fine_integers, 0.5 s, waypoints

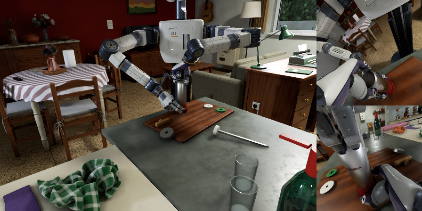R 429 -7 35, -13 73 -67, 99 17 0, 57, tips 15 11 124, 24 83 125, 7 83 126, -10 43 56, -22 41 51. L 428 -1 187, 0 0 -100, 69 73 0, 46, tips 15 -16 124, 24 -76 125, 5 -77 125, -10 -42 56, -22 -42 51. Base. Camera 1582 -23 519, -92 -9 -37, -8 100 -4
42895,-733,3516,-15535,-18421,-6943,5679,1518,1094,12437,2402,8286,12545,660,8260,12556,-973,4271,5581,-2181,4144,5074,42816,-120,18651,-11609,-29137,-31,4562,1536,-1580,12430,2380,-7614,12529,549,-7670,12530,-996,-4209,5595,-2181,-4160,5080,0,0,0

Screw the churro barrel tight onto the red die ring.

42859,-718,3550,-15484,-18403,-7020,4258,1812,5404,11231,2179,5910,12141,587,5990,11911,-986,4249,5590,-2130,4102,5164,42877,-101,18629,-22075,-22268,-88,3168,1508,-4220,11829,2265,-6272,12232,571,-6324,12117,-1001,-4129,5672,-2109,-4080,5143,-6,12,-7
